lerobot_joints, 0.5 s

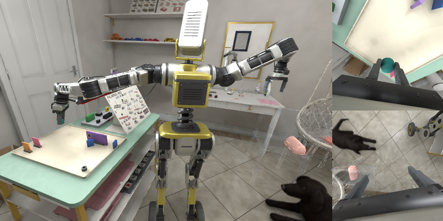R joints 29 129 -54 84 -54 78 143, 192 -650 339, 0 0 -100, 0 100 0, 110. L joints 106 128 -109 74 -107 74 -129, 45 748 136, -4 21 -98, -98 -18 0, 34. Torso joints 445. Base. Camera -798 163 560, 93 -6 -37, -5 -100 4
{"right_j1.pos": 28.9, "right_j2.pos": 128.9, "right_j3.pos": -54.4, "right_j4.pos": 83.7, "right_j5.pos": -54.0, "right_j6.pos": 77.8, "right_j7.pos": 142.7, "right_grip.pos": 100, "left_j1.pos": 106.1, "left_j2.pos": 127.6, "left_j3.pos": -109.1, "left_j4.pos": 73.7, "left_j5.pos": -107.0, "left_j6.pos": 73.5, "left_j7.pos": -129.1, "left_grip.pos": 31, "t1.pos": 444.9, "forward.pos": 0.0, "left.pos": 0.0, "turn_left.pos": 0.0}

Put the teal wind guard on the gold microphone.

{"right_j1.pos": 28.9, "right_j2.pos": 128.8, "right_j3.pos": -54.4, "right_j4.pos": 83.7, "right_j5.pos": -54.0, "right_j6.pos": 77.8, "right_j7.pos": 142.7, "right_grip.pos": 100, "left_j1.pos": 99.7, "left_j2.pos": 118.4, "left_j3.pos": -90.4, "left_j4.pos": 81.8, "left_j5.pos": -104.8, "left_j6.pos": 89.9, "left_j7.pos": -130.5, "left_grip.pos": 22, "t1.pos": 445.1, "forward.pos": 0.0, "left.pos": 0.0, "turn_left.pos": 0.0}
